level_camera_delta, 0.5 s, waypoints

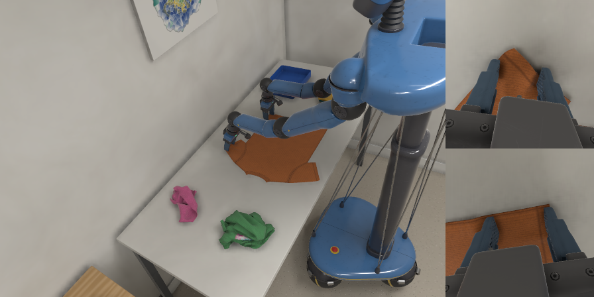R 72 1272 1600, 0 100 1, 56 0 83, 60. L -169 1268 1383, -26 95 18, 55 0 83, 50. Base. Camera 2086, -11 68 73, 99 16 0

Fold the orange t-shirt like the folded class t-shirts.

R494502490499500500480 L499504500499500498478 B500500500
